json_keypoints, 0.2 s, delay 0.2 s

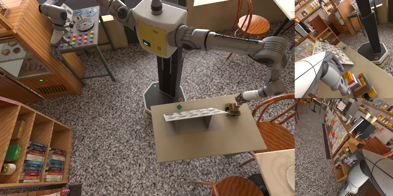R 503 -438 555, 0 0 -100, 100 0 0, 104, tips 9 -10 133, 25 112 135, 6 113 135, -11 113 131. L 18 684 199, 0 0 -100, -53 85 0, 13, tips 16 -30 122, 18 -72 124, 7 -47 80, -11 -44 71. Base. Camera 750 503 1268, -32 -34 -88, -57 81 -11
{"right": {"points": [502.7, -437.9, 675.4, 441.0, -437.9, 555.3, 564.7, -437.6, 555.5], "thumb": [8.8, -10.0, 133.1], "index": [24.9, 112.3, 134.9], "middle": [6.5, 112.7, 135.3], "ring": [-11.4, 113.1, 131.3]}, "left": {"points": [18.2, 683.9, 319.5, 9.3, 697.8, 199.4, 27.1, 669.6, 199.5], "thumb": [16.3, -30.0, 122.2], "index": [17.6, -71.8, 123.7], "middle": [7.0, -47.4, 79.8], "ring": [-10.6, -43.6, 70.9]}, "base": [0.0, 0.0, 0.000]}

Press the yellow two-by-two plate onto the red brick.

{"right": {"points": [502.5, -437.4, 675.6, 440.9, -437.3, 555.5, 564.6, -437.1, 555.7]}, "left": {"points": [19.0, 684.0, 337.2, 9.9, 698.4, 217.1, 28.4, 668.9, 217.2], "thumb": [16.3, -28.0, 122.2], "index": [17.6, -72.8, 123.7], "middle": [6.9, -47.6, 80.1], "ring": [-10.5, -43.4, 70.3]}}
